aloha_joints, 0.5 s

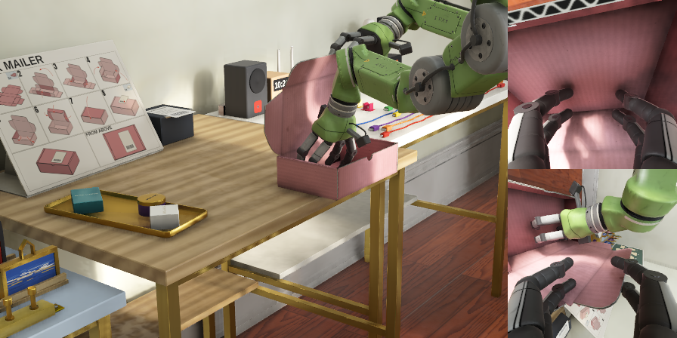R joints 17 -13 75 38 107 -123 -53, 537 -104 1001, 18 87 -45, -11 47 87, 55, tips 18 -35 146, 18 35 147, -18 37 147, -18 -34 146. L joints -28 -14 59 48 18 -86 -47, 531 -16 803, 37 -7 -93, 19 98 0, 61, tips 18 41 146, 18 -36 145, -18 -39 146, -18 39 146. Torso joints 725. Base. Camera -415 1338 1316, 61 -73 -29, -77 -64 -3
[-0.497, -0.246, 1.031, 0.843, 0.318, -1.498, -0.812, 0.48, 0.018, 0.041, 0.146, 0.018, -0.036, 0.145, -0.018, -0.039, 0.146, -0.018, 0.039, 0.146, 0.294, -0.233, 1.309, 0.658, 1.861, -2.144, -0.921, 0.43, 0.018, -0.035, 0.146, 0.018, 0.035, 0.147, -0.018, 0.037, 0.147, -0.018, -0.034, 0.146, 0.725, 0.000, 0.000, 0.000]

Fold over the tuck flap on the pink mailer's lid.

[-0.494, -0.240, 0.997, 0.831, 0.306, -1.457, -0.830, 0.49, 0.019, 0.038, 0.146, 0.018, -0.038, 0.146, -0.018, -0.038, 0.146, -0.018, 0.039, 0.146, 0.311, -0.234, 1.150, 0.783, 1.848, -2.130, -1.439, 0.43, 0.018, -0.035, 0.146, 0.018, 0.036, 0.147, -0.018, 0.034, 0.147, -0.018, -0.037, 0.147, 0.723, 0.000, 0.000, 0.000]
